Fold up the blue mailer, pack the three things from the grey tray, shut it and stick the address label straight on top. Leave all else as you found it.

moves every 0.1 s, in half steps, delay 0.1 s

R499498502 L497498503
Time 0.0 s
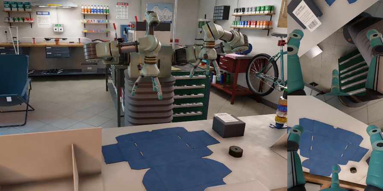C517 R508579525500600500599500514142t500418647i571541647m429541647e439530533 L585562555500600500401500486142t500582647i571459647m429459647e640520595

R499492502 L499492502
R499478502e502482500 L499478502e499482496
R497460503e502464500 L499458502e499462496
R497440503e500444500 L497440503e497442497
R497428503e500434500 L497428503e497434497
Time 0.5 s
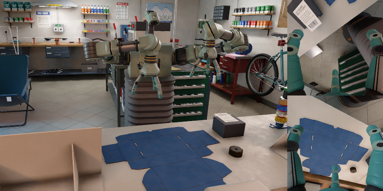C517 R508577525500600500599500514142t500418647i571541647m429541647e439528533 L585559555500600500401500486142t500582647i571459647m429459647e640518595

R497426503e502432501 L497426503e497432497
R499430502e502436500 L496430501e497436495
R499444502e501446498 L498444500e499442494
R499464502e501464498 L498464500
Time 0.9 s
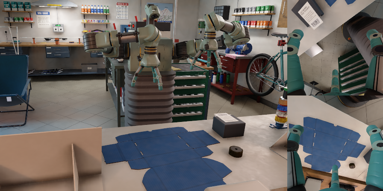C517 R508566526500600500599500514142t500418647i571541647m429541647e439517533 L585549555500600500401500486142t500582647i571459647m429459647e640508595

hold
hold
hold
hold
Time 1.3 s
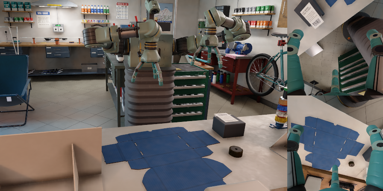C517 R508562526500600500599500514142t500418647i571541647m429541647e439513533 L585545555500600500401500486142t500582647i571459647m429459647e640503595

hold
R513500495501468477500t500507500i494496500m506496500 L455500534513510530500t500492500i493504500m507504500
R532506486501438454500t500512500i490494500m510494500 L412502561527518559500t500488500i489506500m511506500
R548506476498414433500t500511500i490494500m510495500 L375492578539520589500t500489500i490506500m510506500
R557500465489408420500t500509499i491495499m509495499 L360472576542514605500t500491500i491505500m509505500
